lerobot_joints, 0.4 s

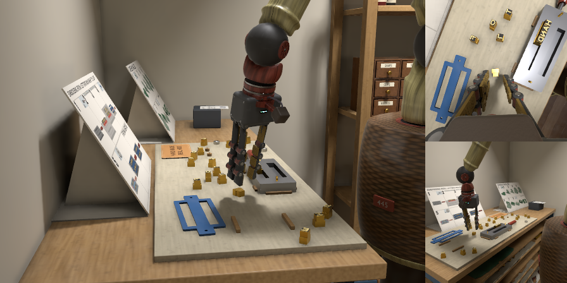R joints 1 18 28 101 -26 34 108, 555 -81 912, 1 -25 -97, -100 -4 0, 32. Torso joints 240. Base. Camera 1088 714 1197, -48 -85 -22, -87 50 -1
{"j1.pos": 1.3, "j2.pos": 18.2, "j3.pos": 27.9, "j4.pos": 101.3, "j5.pos": -26.3, "j6.pos": 34.2, "j7.pos": 108.2, "grip.pos": 24, "t1.pos": 240.3, "forward.pos": 0.0, "left.pos": 0.0, "turn_left.pos": 0.0}

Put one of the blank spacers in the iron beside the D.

{"j1.pos": -0.9, "j2.pos": 20.0, "j3.pos": 31.0, "j4.pos": 99.5, "j5.pos": -36.3, "j6.pos": 33.9, "j7.pos": 118.5, "grip.pos": 24, "t1.pos": 240.3, "forward.pos": 0.2, "left.pos": 0.0, "turn_left.pos": 0.0}
